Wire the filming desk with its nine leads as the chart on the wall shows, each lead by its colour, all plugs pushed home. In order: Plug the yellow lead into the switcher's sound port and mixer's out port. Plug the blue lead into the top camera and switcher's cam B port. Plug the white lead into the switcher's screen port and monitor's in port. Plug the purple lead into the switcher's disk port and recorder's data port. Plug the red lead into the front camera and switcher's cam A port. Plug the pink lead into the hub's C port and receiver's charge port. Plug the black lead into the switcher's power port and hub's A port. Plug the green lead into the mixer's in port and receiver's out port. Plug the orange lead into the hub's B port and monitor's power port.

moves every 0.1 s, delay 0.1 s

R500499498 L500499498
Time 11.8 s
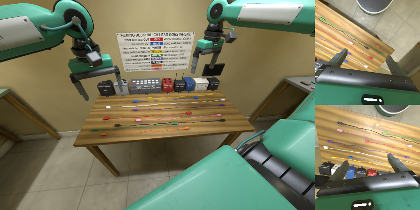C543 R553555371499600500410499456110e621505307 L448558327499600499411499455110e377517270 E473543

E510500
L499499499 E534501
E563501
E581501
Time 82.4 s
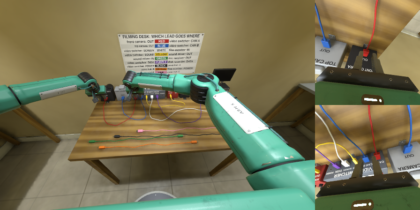C544 R466620398504591542401499511025e545557333 L399621394490591541403500477024e361549294 E496543

R538501479499519500500e526495502 L502500478500482500500
R538500479499519500500 L502499478500481500500
R539500478500520500500 L502499477500481500500
R539501478500520500500 L503500477500481500500e502497502
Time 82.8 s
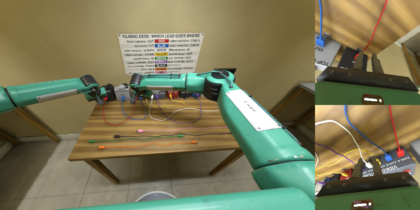C544 R482620389515591539408499538025e558554334 L400621385479591537413500450024e359548291 E496543

R538501478499520500500 L502501477500481500500e502497502
R538501478499519500500 L502500477499481500500e502498502
R538501478499519500500 L502499476499481500500e502499502
R538501478499520500500e524500497 L503499476500482500500e502500502
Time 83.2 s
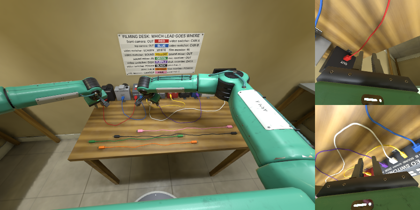C544 R498621380525591533422499563025e570554334 L400621375469591529431500427024e359546291 E496543

R538501477500520499500e524500497 L503500476500481500500e502499502
R538500477500519499500e525502497 L503500476500481500500e502500502
R537501477499519500500e525504495 L503500477500482500500
R537501477499520500500e526503493 L503501477499481500500
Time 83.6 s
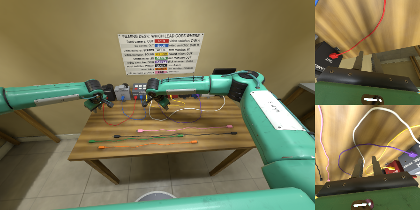C544 R514621370534591524444499583025e582554332 L401622365462591520455500411024e359545291 E496543

R537501478500520500500e525504493 L504500476499481500500
R537501478500519500500e528504491 L503500476500482500500
R536499477499519500500 L503498477500482500500
R535501477499519500500 L503501476499482500500
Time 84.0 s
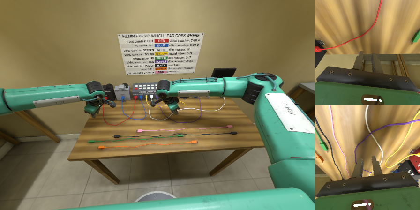C544 R530621360539591513471499596025e594554328 L402621355458591508481500402024e359545290 E496543

R532500480500517500500 L504499479500483500500
R524501485499513499500 L503500484500487500500
R515500490499508500500 L501499490500492500500
R507499495500504500500 L500500495500496500500
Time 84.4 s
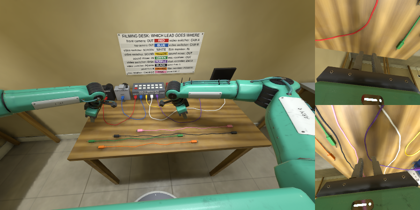C544 R541621353541591503493500600025e605556323 L402621347458591498504500400024e358547290 E496543

hold
hold
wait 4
R500500499 L500499499
hold
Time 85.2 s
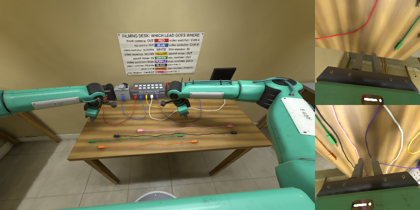C544 R542621352541591502495500600025e607556322 L402622346458591497506500400024e358547290 E496543

hold
R500499499
hold
B500497500
B498489500
B496478500
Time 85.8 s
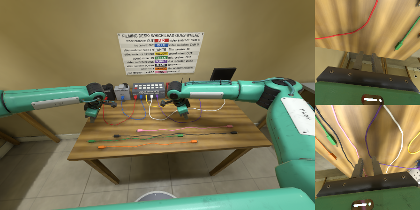C544 R542621352541591502495500600025e607556322 L403622346458591497506500400024e358547290 E496543

B494466500
B492456500
B491448500
B490442500
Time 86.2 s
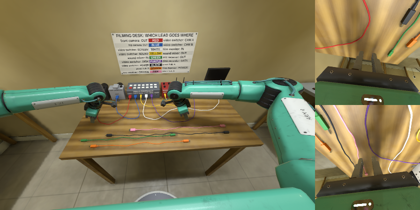C544 R543621352541591502495500600025e608556322 L403622346458591497506500400024e359547290 E496543

B489439500
B489438500
B489439500
B489442500
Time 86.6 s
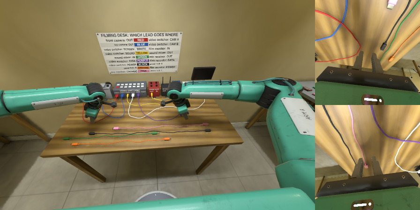C544 R542621352541591502495500600025e607556322 L402622346458591497506500400024e358547290 E496543

B491447499
B492455499
B494465500
B496476500
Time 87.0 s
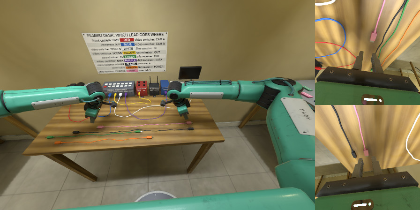C544 R542621352541591502495500600025e606556323 L402621346457590497506500400024e357547290 E496543

B498488500
hold
hold
hold
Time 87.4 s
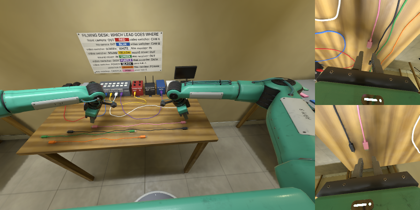C544 R542621352541591502495500600025e606556323 L402622346457590497506500400024e357547290 E496543

hold
R502501499 L501500499
R500510499500501500500 L498510497
R498521499 L495520495
